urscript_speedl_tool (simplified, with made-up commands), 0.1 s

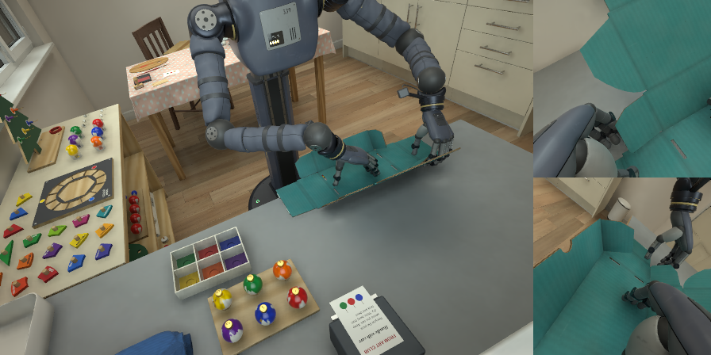R 156 636 694, 3 100 -1, 95 -3 30, 96, tips 13 -12 123, 21 103 125, 4 108 124, -12 107 121, -28 104 102. L 364 620 720, -28 96 -1, -30 -7 95, 38, tips 15 -20 124, 21 -73 126, 4 -73 125, -13 -73 122, -27 -76 109. Base. Camera 1410, -12 65 75, 98 17 0

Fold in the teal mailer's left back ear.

right: speedl(in_tool([0.000, 0.000, 0.000, 0.00, 0.00, 0.00]), a=5)
right: rq_move(23)
right: set_thumb([-0.002, -0.011, -0.006])
right: set_index([0.001, 0.013, -0.003])
right: set_middle([0.000, 0.000, 0.000])
right: set_ring([0.000, 0.000, 0.000])
right: set_little([0.000, 0.000, 0.000])
left: speedl(in_tool([0.044, 0.132, 0.024, 0.27, -0.21, 0.05]), a=5)
left: rq_move(153)
left: set_thumb([0.000, 0.000, 0.000])
left: set_index([0.000, 0.000, 0.000])
left: set_middle([0.000, 0.000, 0.000])
left: set_ring([0.000, 0.000, 0.000])
left: set_little([0.000, 0.000, 0.000])
set_base([0.000, 0.000, 0.00])
